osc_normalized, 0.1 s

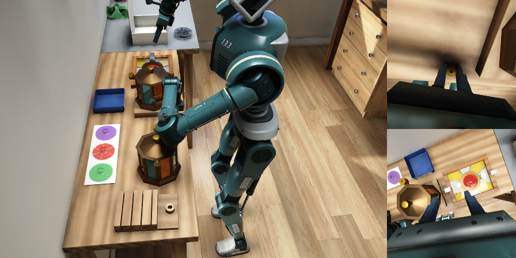R 374 -356 269, 38 -5 -92, -12 -99 0, 60. L 309 -46 16, -2 -2 -100, -8 -100 2, 23. Base. Camera 300 1080 1033, -5 -73 -69, -100 6 0

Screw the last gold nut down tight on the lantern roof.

[0.000, 0.000, 0.000, 0.000, 0.000, 0.000, -0.10, 0.007, 0.023, 0.099, 0.000, 0.000, 0.083, 0.70, 0.000, 0.000, 0.000]
